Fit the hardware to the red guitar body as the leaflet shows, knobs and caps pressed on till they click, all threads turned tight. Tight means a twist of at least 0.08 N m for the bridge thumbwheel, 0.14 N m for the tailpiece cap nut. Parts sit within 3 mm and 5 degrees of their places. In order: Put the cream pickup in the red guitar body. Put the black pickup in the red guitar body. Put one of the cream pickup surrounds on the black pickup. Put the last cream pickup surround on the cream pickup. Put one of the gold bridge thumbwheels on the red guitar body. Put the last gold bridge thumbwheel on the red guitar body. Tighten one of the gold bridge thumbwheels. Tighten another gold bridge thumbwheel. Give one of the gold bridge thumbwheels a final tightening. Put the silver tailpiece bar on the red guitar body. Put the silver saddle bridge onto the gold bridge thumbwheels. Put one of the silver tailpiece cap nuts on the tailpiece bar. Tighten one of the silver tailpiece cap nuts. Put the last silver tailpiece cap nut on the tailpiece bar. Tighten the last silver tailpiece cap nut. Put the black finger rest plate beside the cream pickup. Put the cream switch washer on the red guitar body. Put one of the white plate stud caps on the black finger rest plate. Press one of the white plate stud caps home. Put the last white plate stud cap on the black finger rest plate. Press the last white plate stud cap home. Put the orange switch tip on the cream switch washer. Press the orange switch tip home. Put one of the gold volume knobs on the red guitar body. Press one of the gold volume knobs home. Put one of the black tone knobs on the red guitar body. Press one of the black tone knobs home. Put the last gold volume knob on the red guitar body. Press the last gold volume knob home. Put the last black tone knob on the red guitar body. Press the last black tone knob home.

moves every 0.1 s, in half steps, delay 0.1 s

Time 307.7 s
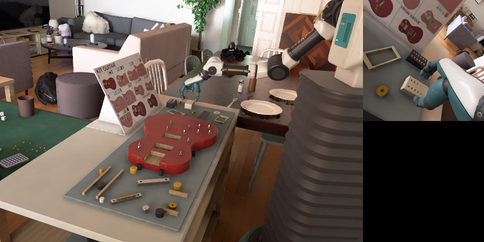C524 R521641639500600500404500528053t515513625i524581625m507581625r490540566l479539560e619581603

R504482497
R504490497
hold
hold
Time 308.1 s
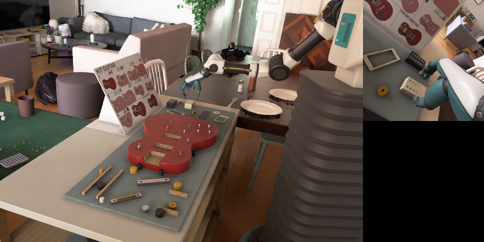C524 R522638639500600500404500528053t515513625i524581625m507581625r490540566l479539560e620582604

hold
hold
hold
R502496500
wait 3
R502510498
R501526496
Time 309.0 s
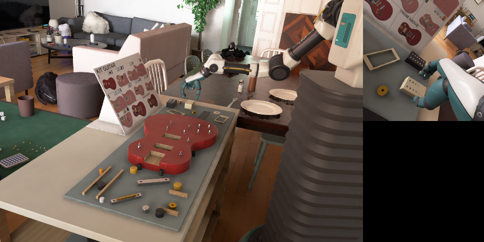C524 R522638639500600500404500528053t515513625i524581625m507581625r490540566l479539560e620582605

R501534496
R502530498
R504518497
R504506497
